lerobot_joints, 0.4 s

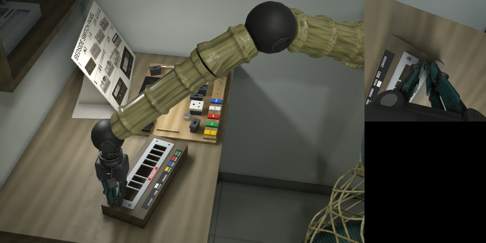R joints 120 -11 -16 73 26 -51 106, 914 -219 846, 0 0 -100, 85 -52 0, 16. Torso joints 584. Base. Camera 1052 649 1868, -28 -70 -65, -93 36 0
{"j1.pos": 119.8, "j2.pos": -11.2, "j3.pos": -16.1, "j4.pos": 73.5, "j5.pos": 25.8, "j6.pos": -50.5, "j7.pos": 105.7, "grip.pos": 15, "t1.pos": 584.3, "forward.pos": 0.0, "left.pos": 0.0, "turn_left.pos": 0.0}

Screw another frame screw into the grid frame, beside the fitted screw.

{"j1.pos": 120.9, "j2.pos": -5.9, "j3.pos": -8.5, "j4.pos": 72.6, "j5.pos": 14.1, "j6.pos": -49.4, "j7.pos": 73.4, "grip.pos": 15, "t1.pos": 584.3, "forward.pos": 0.0, "left.pos": 0.0, "turn_left.pos": 0.0}
